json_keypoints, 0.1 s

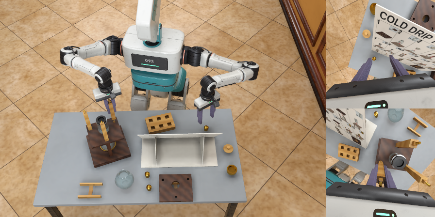R 455 -131 285, 0 1 -100, 56 -83 -1, 19. L 361 351 218, 4 4 -100, 70 -71 0, 67. Base. Camera 1436 384 1655, -60 -15 -79, -21 98 -2
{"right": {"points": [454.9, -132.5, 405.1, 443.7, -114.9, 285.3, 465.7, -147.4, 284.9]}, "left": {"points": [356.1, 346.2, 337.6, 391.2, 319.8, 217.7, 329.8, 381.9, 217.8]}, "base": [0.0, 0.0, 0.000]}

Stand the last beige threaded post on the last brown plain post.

{"right": {"points": [454.7, -132.4, 399.4, 449.1, -122.8, 279.5, 460.3, -139.5, 279.3]}, "base": [0.0, 0.1, 0.000]}
